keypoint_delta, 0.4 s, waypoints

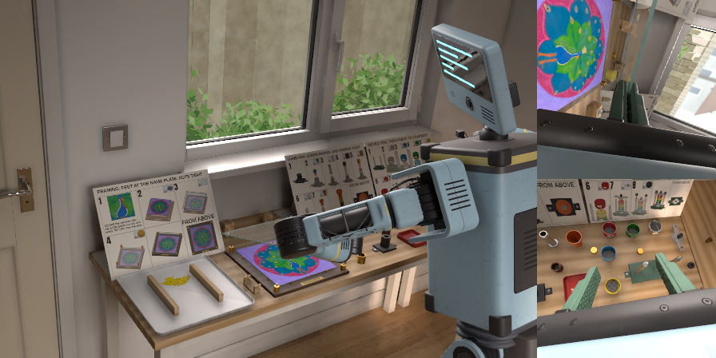R 761 759 2066, -16 72 67, 80 -30 52, 78. L 195 877 1677, -54 32 78, -18 -95 27, 3. Base. Camera 1051, 3 38 92, 100 -8 0

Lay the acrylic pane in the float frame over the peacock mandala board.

R500500500 L515621477496434506489428517
